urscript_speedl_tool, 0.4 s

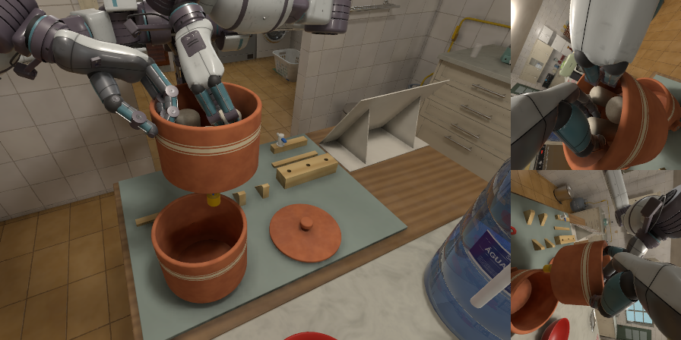R -163 248 411, 53 69 -49, 72 -5 70, 2, tips 23 49 152, 30 72 153, 6 72 157. L -58 280 496, 34 93 11, -30 0 95, 39, tips 21 -29 153, 32 -87 154, 6 -91 155. Base. Camera 656, 1 64 77, 100 -2 0

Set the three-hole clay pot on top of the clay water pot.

speedl(in_tool([-0.056, -0.063, 0.056, -0.35, 0.06, -0.30]), a=5) # right
rq_move(255) # right
set_thumb([0.000, 0.000, 0.000]) # right
set_index([0.000, 0.000, 0.000]) # right
set_middle([0.000, 0.000, 0.000]) # right
speedl(in_tool([0.043, -0.044, -0.019, -0.20, -0.01, -0.41]), a=5) # left
rq_move(203) # left
set_thumb([0.000, 0.000, 0.000]) # left
set_index([0.000, 0.000, 0.000]) # left
set_middle([0.000, 0.000, 0.000]) # left
set_base([0.000, 0.000, 0.000])
